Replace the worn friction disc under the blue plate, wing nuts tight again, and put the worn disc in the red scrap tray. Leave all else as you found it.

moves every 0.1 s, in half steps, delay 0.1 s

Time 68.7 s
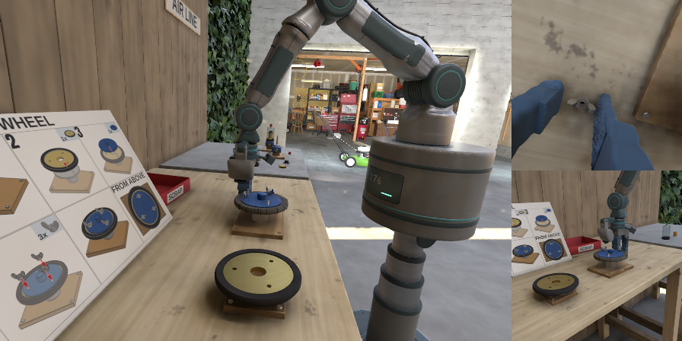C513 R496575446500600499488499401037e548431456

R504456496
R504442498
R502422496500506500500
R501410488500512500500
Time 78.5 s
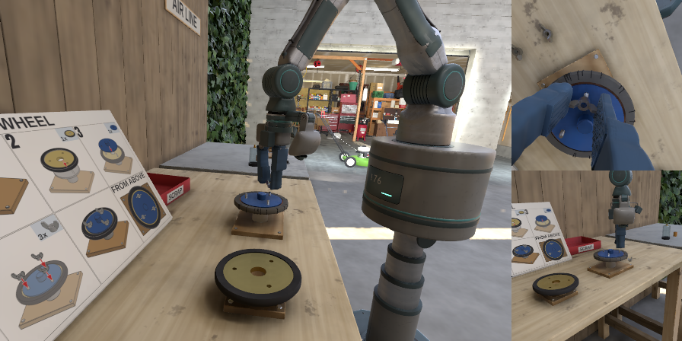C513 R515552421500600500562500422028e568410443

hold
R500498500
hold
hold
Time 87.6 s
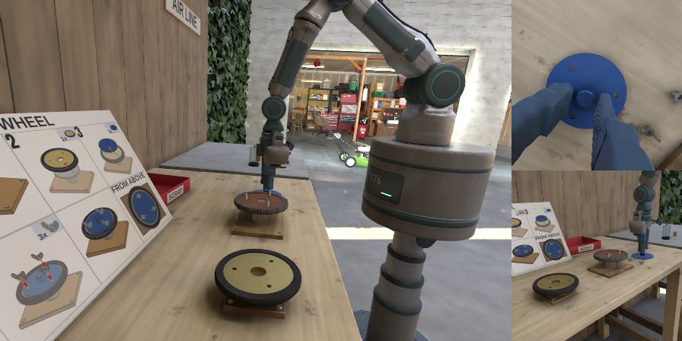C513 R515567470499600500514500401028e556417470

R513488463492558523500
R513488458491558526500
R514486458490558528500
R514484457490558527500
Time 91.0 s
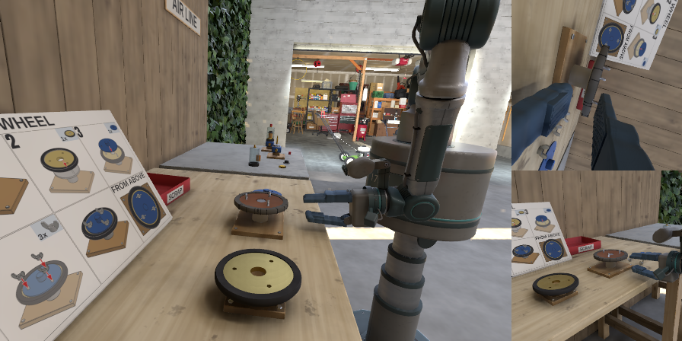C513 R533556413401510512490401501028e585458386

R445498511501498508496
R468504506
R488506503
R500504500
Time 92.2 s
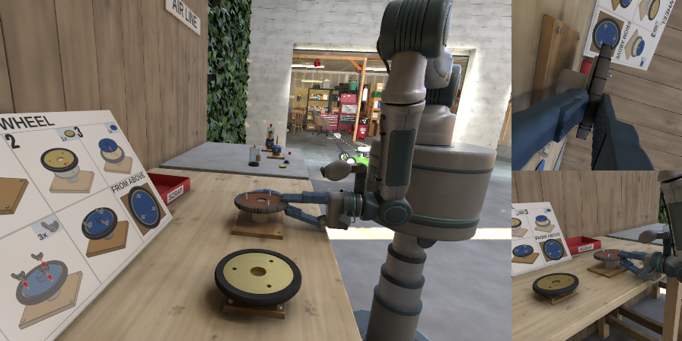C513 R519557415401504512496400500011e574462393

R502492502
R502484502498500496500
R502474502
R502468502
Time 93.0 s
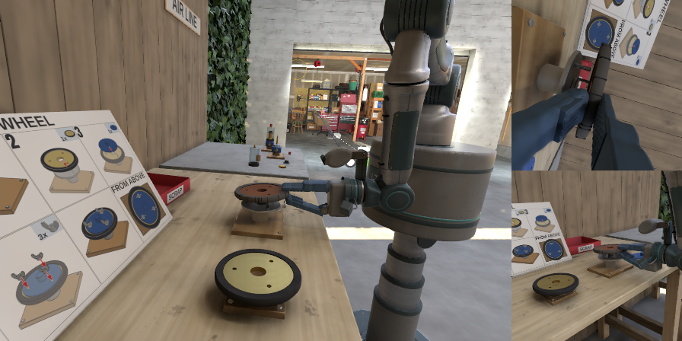C513 R519549415401507512493400501011e575452395

R412478547504530483500
R406478550502528479500
R406476550498524478500
R406478549495522478500
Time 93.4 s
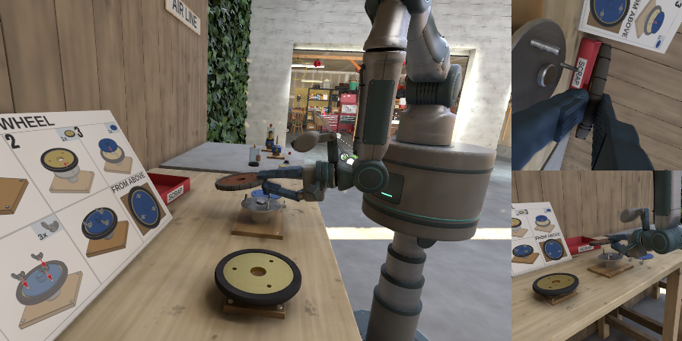C513 R503545423407519531481402502011e569439407

R405480548494518479500
R402482546493514477500
R402484546492508477500
R401488543492504479500
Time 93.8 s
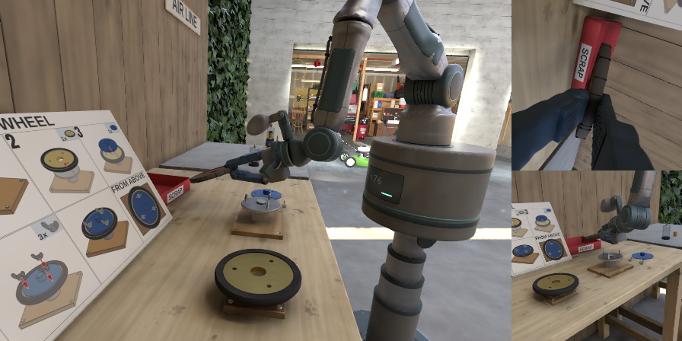C513 R482542433417536543465407509011e562429422

R399492540490500480500
R400496538489496481500
R399498536490490485500
R399498534491486486500
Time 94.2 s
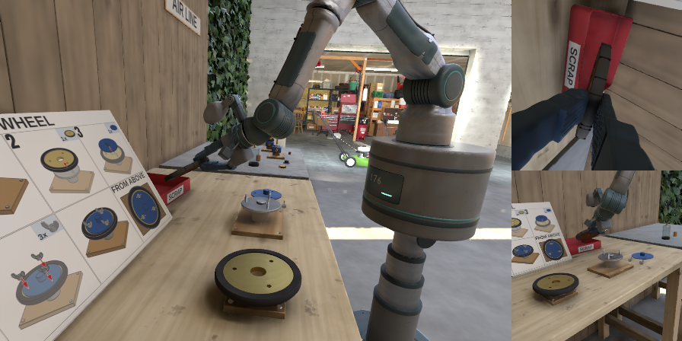C513 R461541442425552541450415517011e556428435

R397498535491484489500
R398498535490482491500
R400498535490482497500
R401496533493486504500
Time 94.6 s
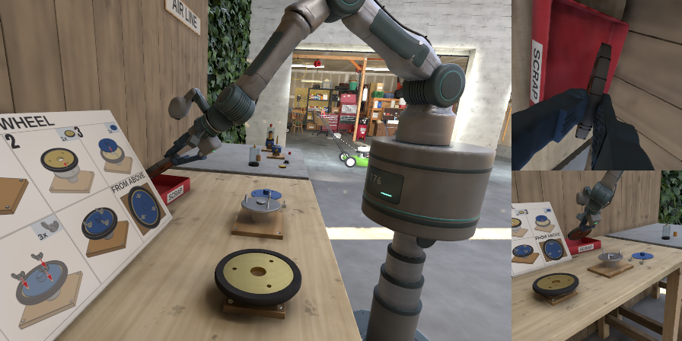C513 R438542449427562529439422517011e549433447

R415496530495492510500
R432496523497500511500
R464496512498502509500
R490496503
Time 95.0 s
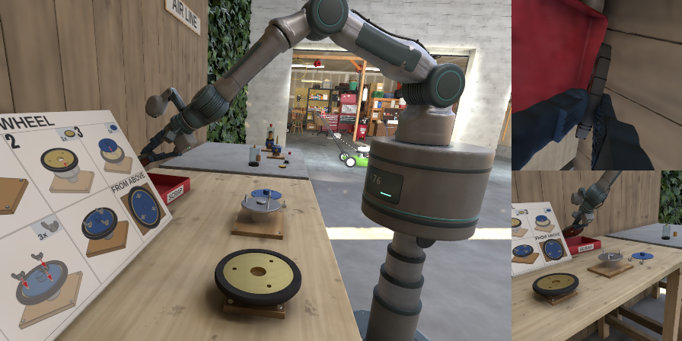C513 R420542455424561522441421517011e542443454

R504494499501500504500
hold
R504498499
hold
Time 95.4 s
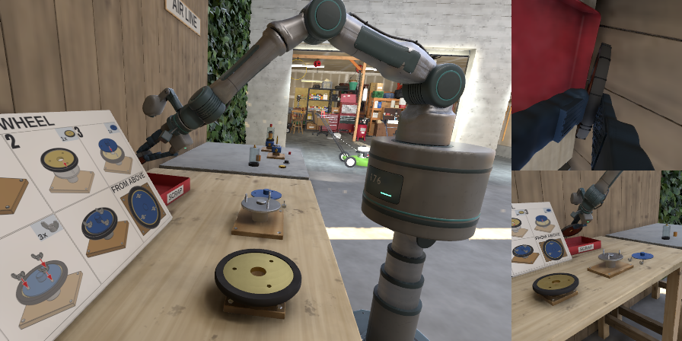C513 R418542456423559522443419517011e542444454

hold
R506496498
R505496496
hold
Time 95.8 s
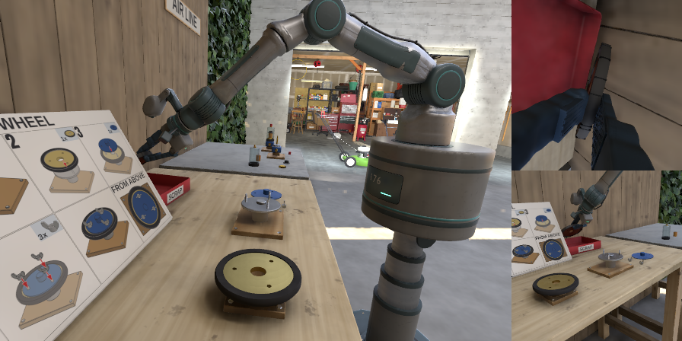C513 R418542456423559522443420517011e542444454

hold
hold
R514500498
R524508496502498501500
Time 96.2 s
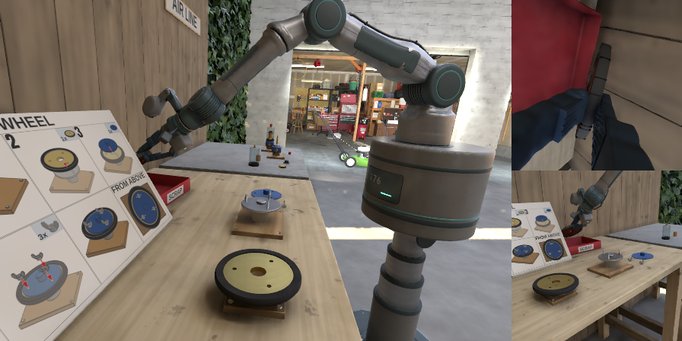C513 R418542455423559522443420517011e542444454

R524522495
R516538498501500502500
R508548500
R502550499499500498512
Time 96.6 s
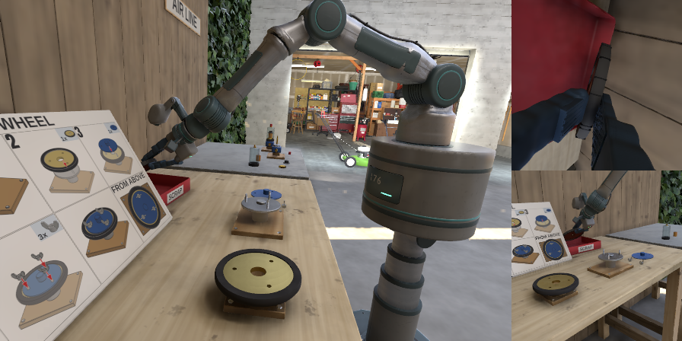C513 R422549455422559522444419516011e542445453

R502540501497500488500
R504532501495500481521
R506532500493500475500
R502528499494500477507
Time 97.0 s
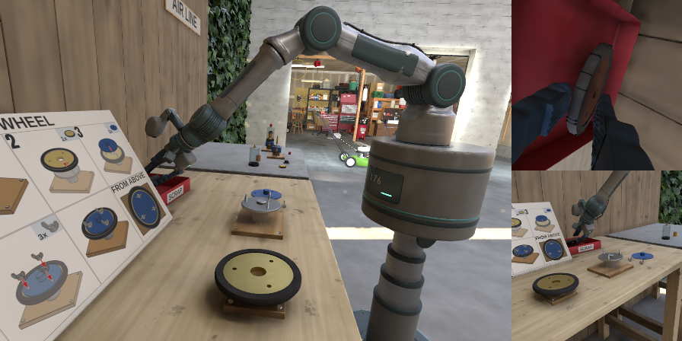C513 R422558455428567521436426518033e539452453

R504524499495500481500
R510528497495500483500
R512522497494498487500
R512516497496498493500
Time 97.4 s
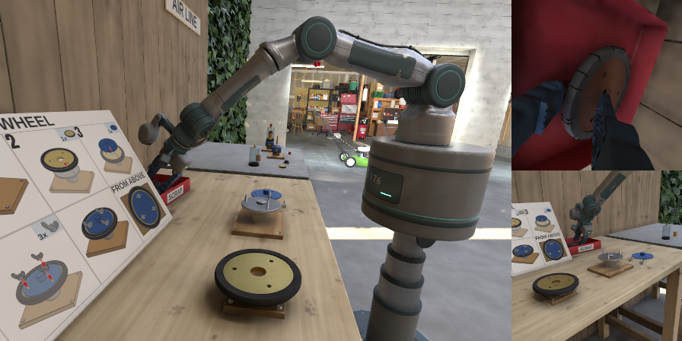C513 R422565454439577518426436521036e538457455

R510506499
R508498498500500500503
hold
hold
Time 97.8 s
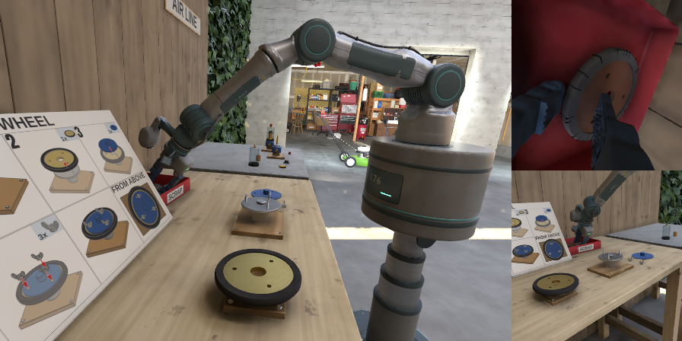C513 R423567454440579516424438522036e537458455

hold
hold
hold
R510492499500500500506
R518482497
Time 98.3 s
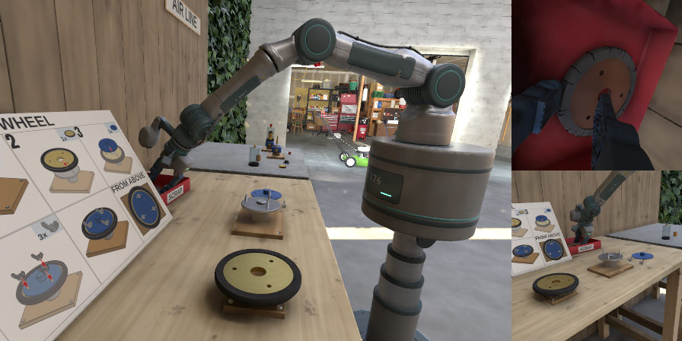C513 R423567454441579516424438522043e537458455

R523456494
R528436490502502499478
R548446472505504495500
R572474453506508490500
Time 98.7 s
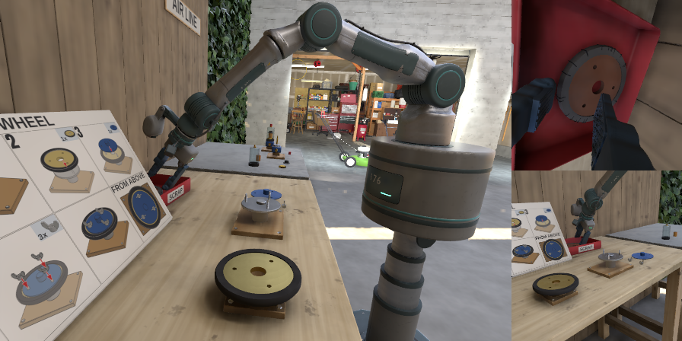C513 R428557453441579517424438522045e540449454

R588490438509510489500
R595490434512512492500
R598490431515510493500
R597490431515508495500
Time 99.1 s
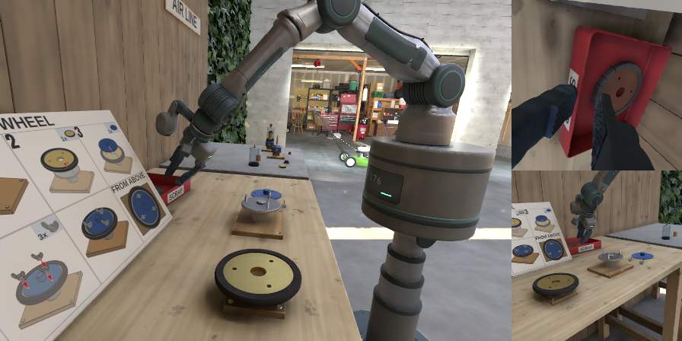C513 R443555442446581525422441523023e547439445

R593494428515508499500
R592496425516506503500
R590498422516502507500
R587500422516500508500
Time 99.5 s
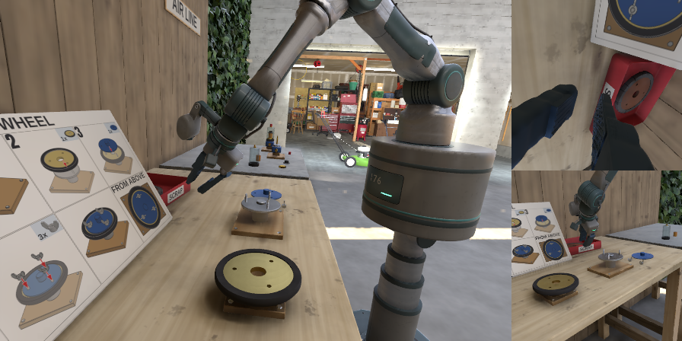C513 R465553424447576537424438519023e555433431

R585502422515500511500
R584502420514498514500
R583502419511494517500
R582502422510492519500
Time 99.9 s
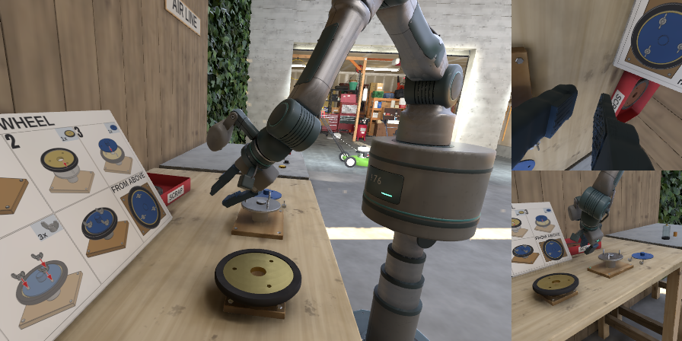C513 R482553407440566544430429511023e564434416

R581502423509492522500
R580500420507490523500
R580500420503486524500
R580498419500484528500
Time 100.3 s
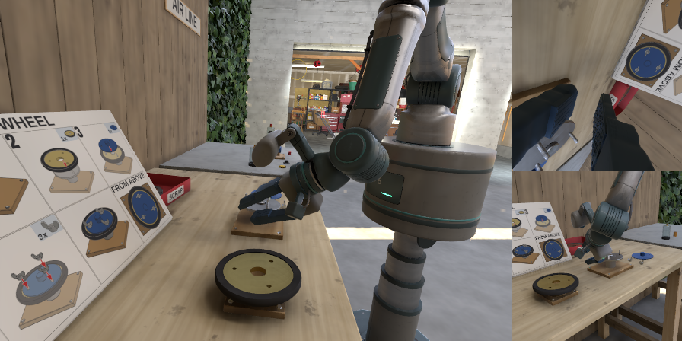C513 R499554389426552543442418501023e576438401

R581500419498484529500
R579502415495482529500
R575506413491480530500
R571508410488480531500
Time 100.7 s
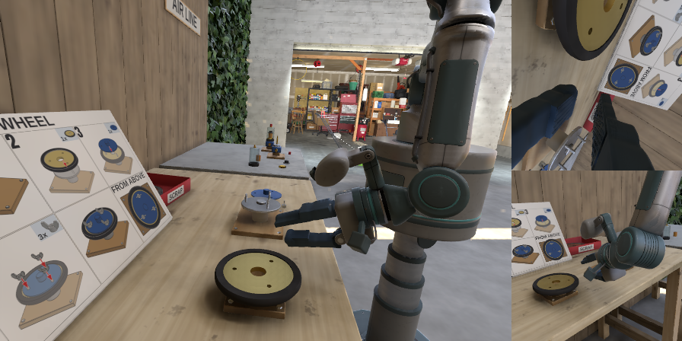C513 R515554371412536531462408497023e590444388

R567514410486480524500
R564518411488480517500
R554518422489482508500
R542516436492486503500
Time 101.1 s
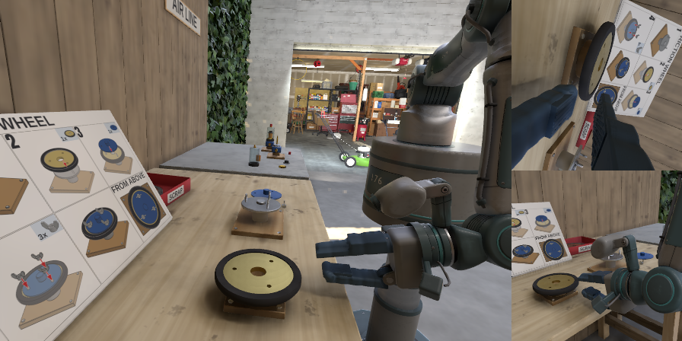C513 R529558351404523516477403501023e603456378

R524508465
R509500489
hold
hold
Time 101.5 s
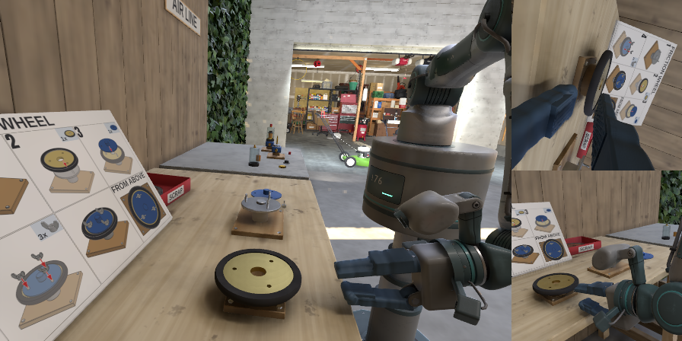C513 R533560344403522511478402503023e608460376

hold
hold
R498496504
hold
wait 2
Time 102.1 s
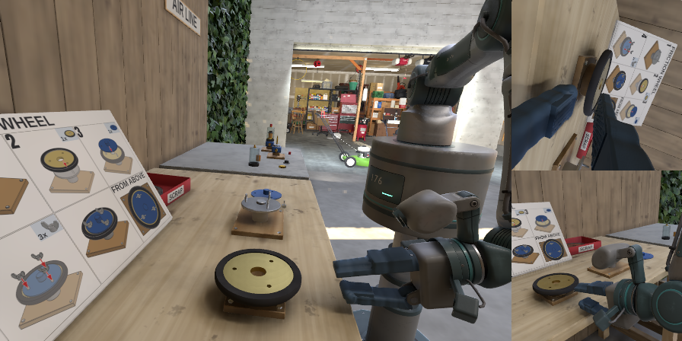C513 R533560345403522511478403503023e608459376

R467504511500502502500
R434510519
R420510521500502502500
R433504514500500502497
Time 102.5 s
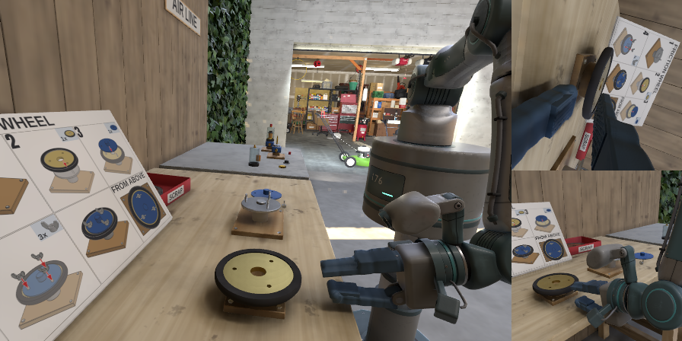C513 R526561346403522512479402502023e603462377

R460504507500500502497
R484506504498500502497
R498502502498500500500
hold
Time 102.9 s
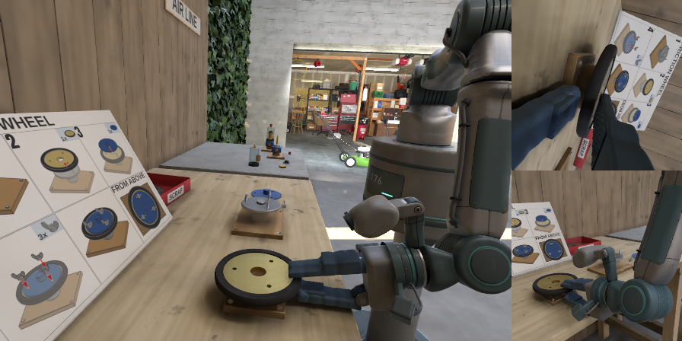C513 R516563348403520512480402503020e597465379

hold
R500498504500500500480
hold
hold
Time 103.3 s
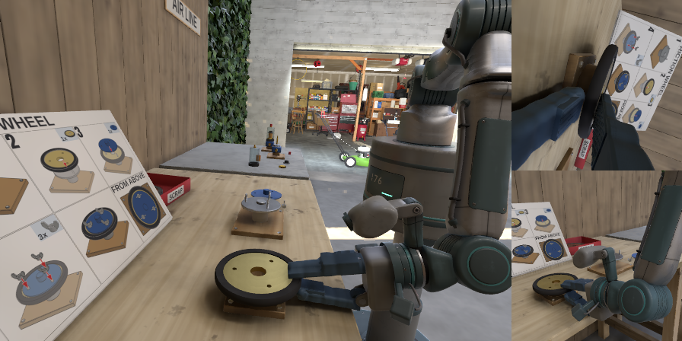C513 R516563348403521512479402503014e597465379

hold
R502498502
R502494502500500500500
R502490502500500502500
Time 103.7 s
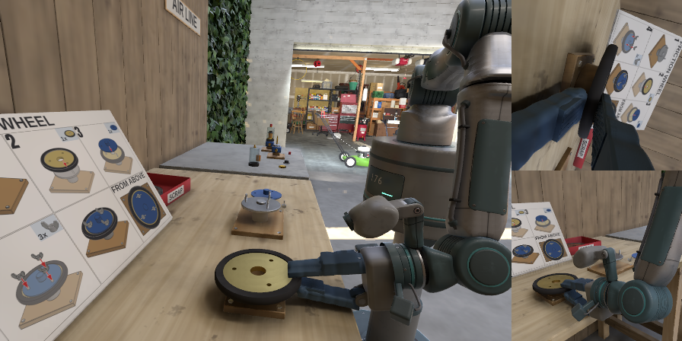C513 R516563348403520513480402503013e597466379

R502486502501500506500
R502482502501500510500
R502474504502498514500
R502464504500498518500
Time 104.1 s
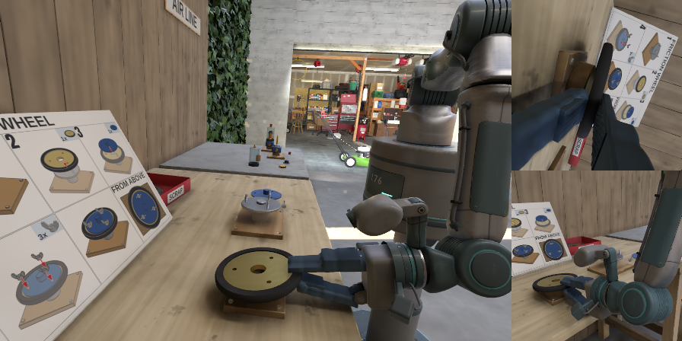C513 R516561348402515513485401502011e597466378

R502452504500500516500
R500446502501502512500
R500460502501502508500
R500482502
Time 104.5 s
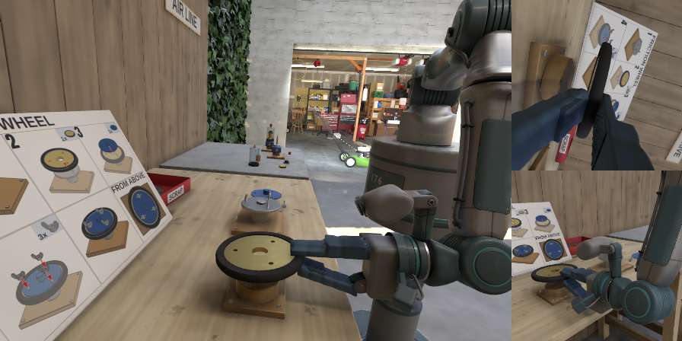C513 R516554348401506512494400501011e597464379

hold
R502496502
hold
hold
R503494542502498504500
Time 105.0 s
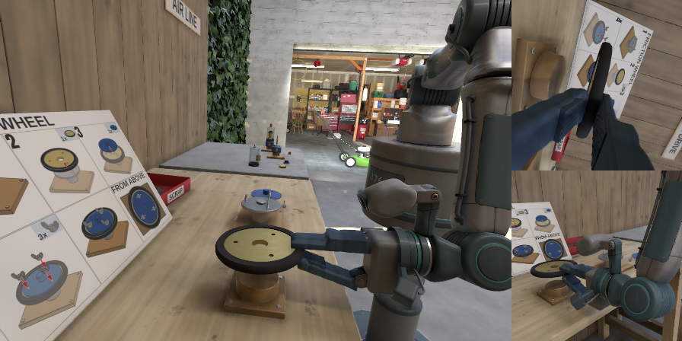C513 R516551348401504513496400501011e598463379

R504492582503496508500
R502490610503496508500
R503490616503500506500
R504492620503500506500
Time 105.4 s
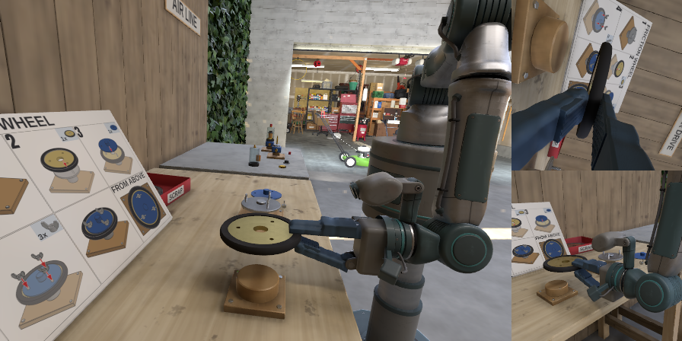C513 R517550362400500510499400499011e594459381

R504492618500498504500
R504492620498500502500
R504492620496500502500
R504492618494500500500
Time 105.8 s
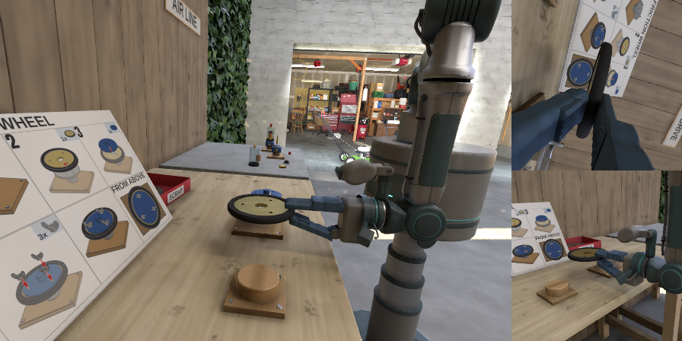C513 R518549386400499508501400499011e586455386

R505494616494502498500
R504494600498508498500
R505496580504510498500
R503502546
